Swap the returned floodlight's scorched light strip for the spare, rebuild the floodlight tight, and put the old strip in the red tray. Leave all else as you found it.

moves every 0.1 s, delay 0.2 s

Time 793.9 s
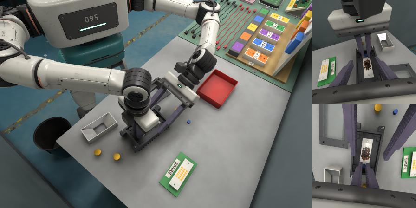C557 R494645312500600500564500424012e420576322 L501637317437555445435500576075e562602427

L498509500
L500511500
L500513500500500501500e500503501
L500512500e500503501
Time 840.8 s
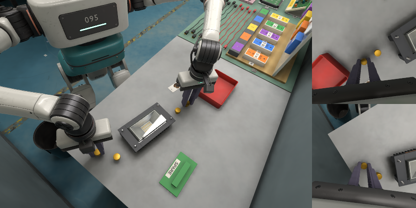C557 R462647295500600500593500537020e388581312 L542647347500600500415500448021e553568421

R539476500500484501500 L462476491501448500500
R547477500499484500500 L453477489501448500500
R548480501499484500500 L452480489500447500500
R544481501499484500500 L455481489499447500500e468476486
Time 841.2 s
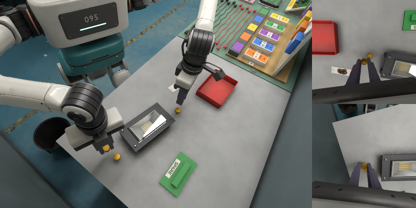C557 R474638296499600501583500556020e405577316 L529638344500600500468500405021e544558414

R534486501499484499500 L466486492500447501500e471479490
R522492500499485499500 L479491495500451501500
R510496499500491499500 L490496497500470500500
L498498499500490500500
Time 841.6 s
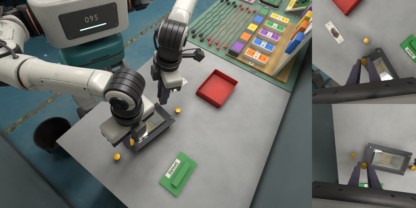C557 R491631298499600500566500575021e423576324 L512631339500600500545500411021e533549409

L500500500
hold
L500500500500500500500
L500500500
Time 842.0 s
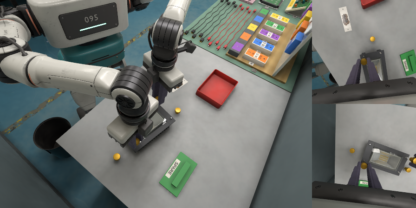C557 R493630298500600500562500578021e424576324 L511630338500600500560500420021e532549409

R500502500 L501502501
R499505501 L502505501
R498508501 L503509501
R497511501 L502511502
R498511500 L501511502
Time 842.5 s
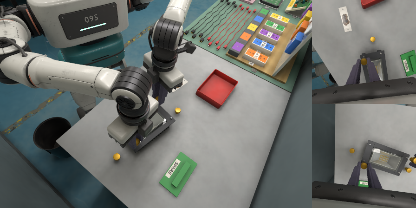C557 R493632298500600500562500578021e423577323 L511632338500600500560500420021e532549409

R500510500 L501510500
R500508500 L501508499
R500505500 L500505500
R500502500 L500503500
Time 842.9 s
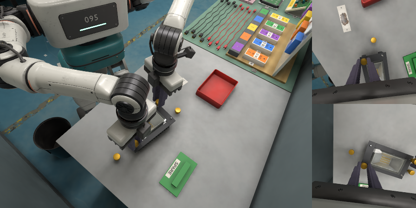C557 R492636298500600500563500578021e421579322 L512636339500600500560500420021e533551408

hold
hold
L500502500500524500500
L500502500500549500500
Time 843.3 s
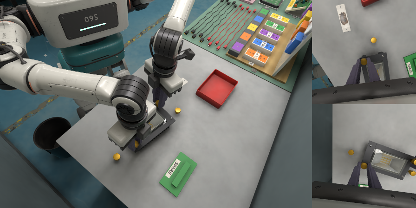C557 R492637298500600500563500578021e421579322 L512637339500600500560500420021e533551408

L500502500500559500500
L500502500500560500500
L500502500499559500500
L500502500500559500500e508511499
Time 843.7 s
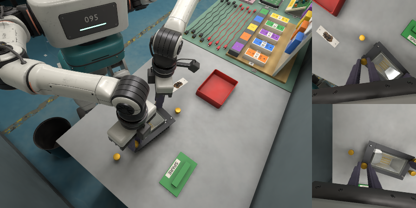C557 R492637298500600500563500578021e421579322 L512637339500600500473500404021e538557408

L500502500500560500500
L500502500500560500500
L500502500500560500500
L500502500500560500500e506511498
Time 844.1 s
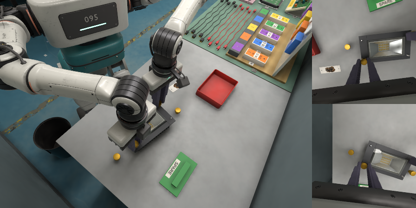C557 R492637298500600500563500578021e421579322 L512637339501600500413500451021e542562407

L500502500501559500500
L500502500501559500500
L500502500500560500500
L500502500500560500500e503508499
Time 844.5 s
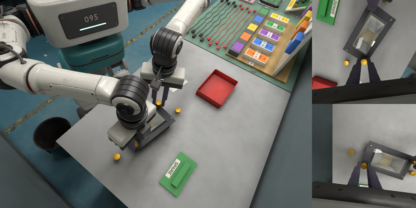C557 R492637298500600500563500578021e421579322 L512637339500600500407500537021e544567406

L500502500500560500500
L500502500500560500500
L499502500500559500500
L499502500501559500500
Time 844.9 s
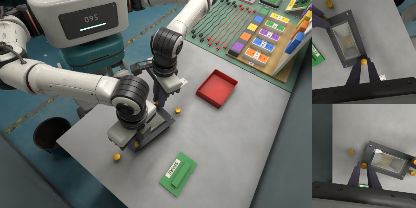C557 R492637298500600500563500578021e421579322 L512637339500600499471501596021e546571406

L499502500500560500500e501506498
L499502500500560500500
L500502500500560500500
L500502501500560500500
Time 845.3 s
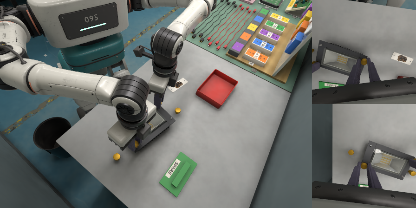C557 R492637298500600500563500578021e421579322 L512637339500600499556500583021e546574405

L500502501501559500500
L500502501501556500510
L500502501500538500509
R500502500500504501500
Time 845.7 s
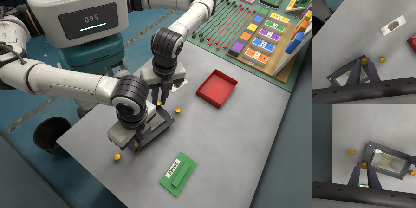C557 R492637298500600500563500578021e421579322 L512637339500600500600500503023e547578405

R500502500500525501500 L500501500500482500500e498493500
R500502500500547500500 L500500499501455500500
R500502500500557500500 L500499499500443500500
R500502500500559500500e500495501 L500500500500441500500
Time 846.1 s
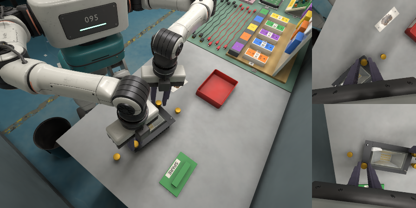C557 R492637298500600500586500551021e421578322 L512638339500600500596500529030e547576405

R500502500500559500500 L500500500500441500500
R500502500500559500500 L500500500500442500500
R500502500500560500500 L500500500500442500500e498491502
R500502500500560500500 L500500500500441500500
